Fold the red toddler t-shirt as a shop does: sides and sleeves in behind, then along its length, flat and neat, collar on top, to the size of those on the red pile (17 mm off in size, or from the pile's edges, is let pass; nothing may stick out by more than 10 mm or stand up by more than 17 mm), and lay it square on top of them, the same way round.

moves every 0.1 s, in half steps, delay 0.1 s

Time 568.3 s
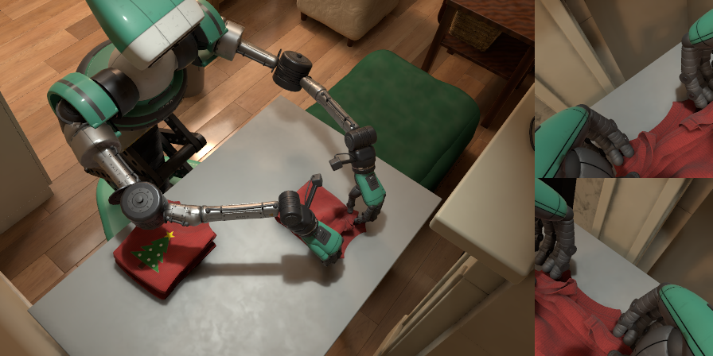C556 R550784394505597522587506451010t515533624i521559625m504558626r487559622l472561609e441742395 L572784419479597491438494578012t515466624i521438625m504439625r487441622l472439609e529748517

R496500504t500504500i500495500m500494500r500495500l500494500 L494498505t500496500i500504500m500505500r500505500l501505500
R496500502t499504500i500495500m500494500r500495500l500494500 Lt500496500i500504500m500505500r500505500l501505500
Rt499505500i500494500m500494500r500495500l500494500 Lt500495500i500504500m500505500r500506500l500505500
R498498502t500505500i500494500m500494500r500494500l500494500 L498498500t500495500i500504500m500505500r500506500l500505500
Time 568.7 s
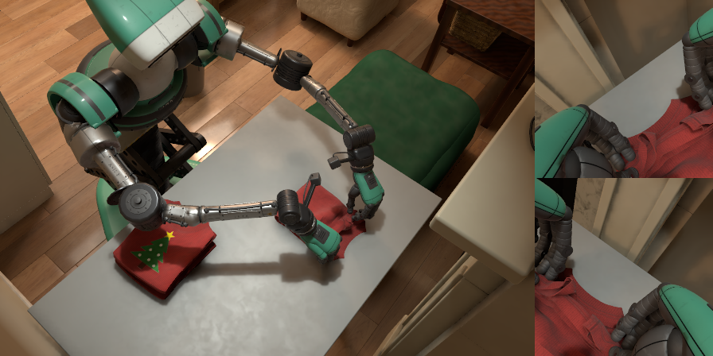C556 R550784394505597522587506451000t515537625i521553626m504550626r487552622l472552610e440742395 L571784419479597491438494578001t515461625i521443625m504446625r487449622l472446609e530749518

Rt500506500i500493499m500495499r500494500 Lt500495500i500504500m500505500r500506500l500505500
Rt500508499 Lt499495500i500505500m500505500l500504500
Rt500510497i500495498m501496497 Lt499495500i500505500m500506500
Rt502522491i499489496m501493496 Lt500495500i500505500
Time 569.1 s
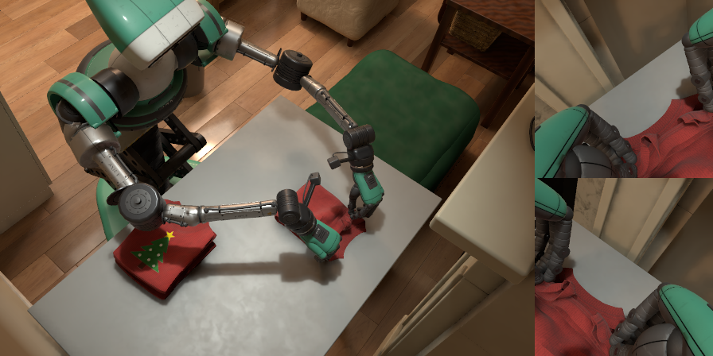C556 R550784395505597522587506451000t515541625i522550625m504547625r487547622l472549610e440742395 L571784419479597491438494578000t515458626i521447626m503452626r487453622l472451609e530749518

Rt504533483i497482492m501489494 Li500506498
Rt505535480i496479489m501490494 Lt501488496i499508497m501504498
Rm500491495 Lt503474489i498515494m501507496
Lt505462481i497521491m502510494
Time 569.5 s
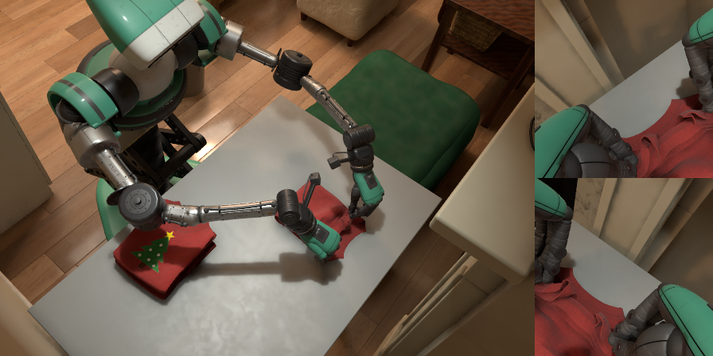C556 R550784395505597522587506451000t515546623i523549625m505545624r487547622l472549610e440742395 L571784419479597491438494578000t514455625i521447626m504453626r487454622l472451609e530749518

Rt505530483i496479490 Lt506462479i498523489
hold
Lt506466481
Rt505531482 Li497523489
hold
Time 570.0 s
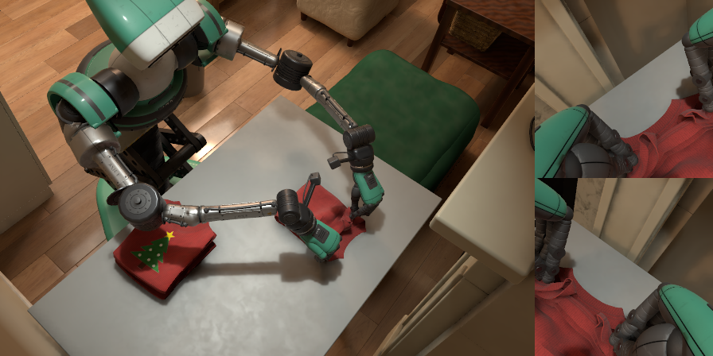C556 R550784395505597522587506451000t514546623i522550626m505545624r487547622l472549610e440742395 L571784419479597491438494578000t514449623i522447626m503454625r487454622l472451609e530749518

hold
Lt506468482
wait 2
R496492502 L496492502500500502500
R494482503502500500500 L494484505
R492476505 L493476507
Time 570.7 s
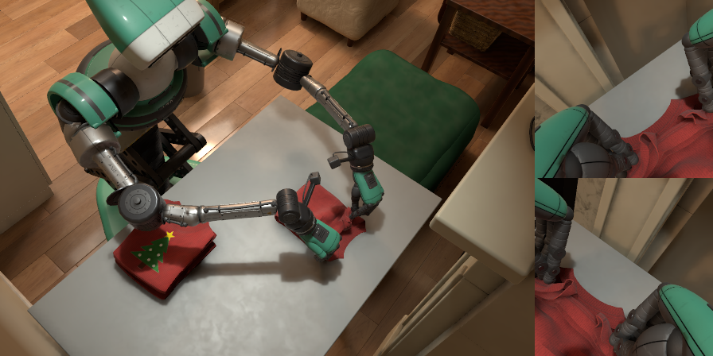C556 R549782395505597522587506451000t514546623i522550626m505545624r487547622l472549610e440742395 L571783420478597491438493578000t513447623i522447626m503455625r487454622l472451609e530748519

R490476505 L491476509
R491476507 L489476509
R489474509 L487474511
R487472511500500498500 L487472511500500498500
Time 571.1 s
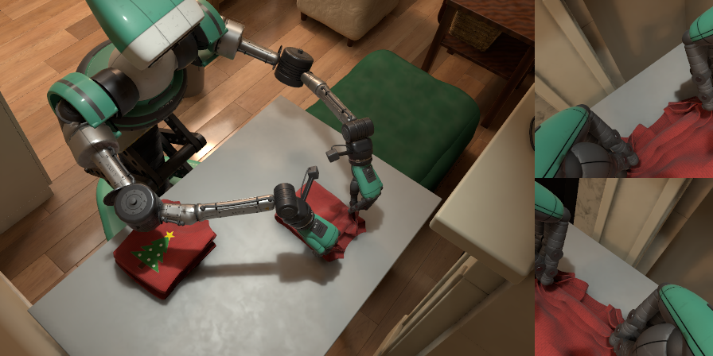C556 R547777397506597523587506451000t514546623i522550625m505545624r487547622l472549610e439740393 L568777422478597491438494578000t513446622i522447626m503455625r487454622l472451609e531747521

R485470514498500498500 L485470514
R483472514498500498500t501496502i499500500m499506501r500504500l501504500 L483470514500500498500t502510502i499502499m501495500r500496500l500496500
R483472514 L483472514498500498500t501511502
R483474514498500498500t501498501m500505501 L485474514t500510501i500502499
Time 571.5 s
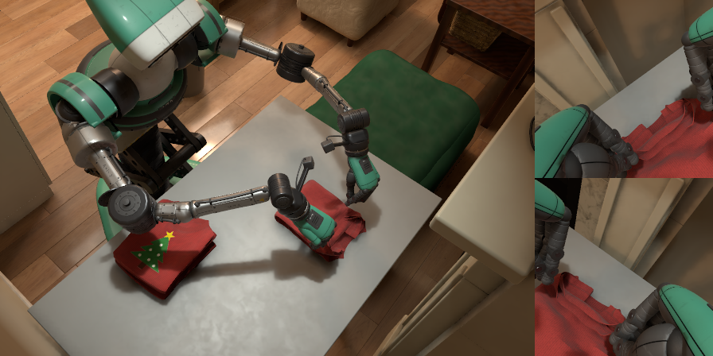C556 R544772399507597522587505450000t515544624i521552626m504547624r487550622l473552610e436739391 L566772424480597490438495578000t514450622i522445627m503453624r487451622l472448609e532747525

R483474514498502498500t501504498i500495498m500502500e485486490 L485476512498500498500t499506500i500505499m500497501
R485478512 L485476512t499504500
R487480511500500498500t500501499i500496499m499502501 L485480512498498498500t499503500
R487482511498500498500t500499499i499497499 L487482511
